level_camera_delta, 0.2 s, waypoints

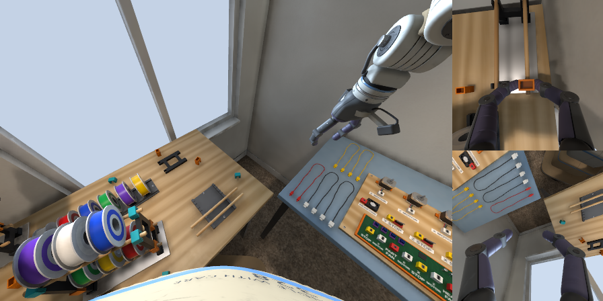R 284 294 310, 1 99 17, -97 5 -25, 52, tips 0 -34 146, 0 34 147. L -753 520 145, -35 88 -31, -63 2 77, 19, tips 0 17 145, 0 -19 146. Base. Camera 1400, 0 74 67, 100 0 0

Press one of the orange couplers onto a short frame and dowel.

R500500500500500501501t500500500i500500500 L501505500500500499485t500469483i500549466 B500500499
